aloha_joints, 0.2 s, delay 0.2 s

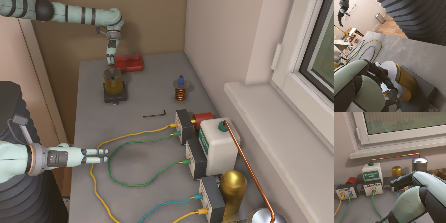R joints -14 39 1 138 50 -59 87, 382 -240 245, 36 70 -61, 89 -45 2, 81, tips 13 -10 103, 18 89 104, 3 90 105. L joints 41 53 -35 53 135 -108 -73, 463 393 115, 0 1 -100, 19 98 1, 0, tips 15 -31 90, 16 -48 92, 6 -38 52. Torso joints 310. Base. Camera 473 -740 751, 16 76 -63, 98 -20 1
[0.712, 0.929, -0.602, 0.921, 2.365, -1.878, -1.272, 0.00, 0.015, -0.031, 0.090, 0.016, -0.048, 0.092, 0.006, -0.038, 0.052, -0.237, 0.678, 0.017, 2.406, 0.871, -1.028, 1.526, 1.00, 0.013, -0.010, 0.103, 0.018, 0.089, 0.104, 0.003, 0.090, 0.105, 0.310, 0.000, 0.000, 0.000]

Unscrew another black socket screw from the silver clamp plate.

[0.383, 1.157, -0.540, 1.450, 1.928, -0.973, -0.559, 0.00, 0.016, -0.043, 0.082, 0.018, -0.034, 0.083, 0.006, -0.038, 0.052, -0.231, 0.678, 0.017, 2.406, 0.873, -1.035, 1.531, 1.00, 0.013, -0.010, 0.103, 0.018, 0.089, 0.104, 0.003, 0.090, 0.105, 0.309, 0.000, 0.000, 0.000]
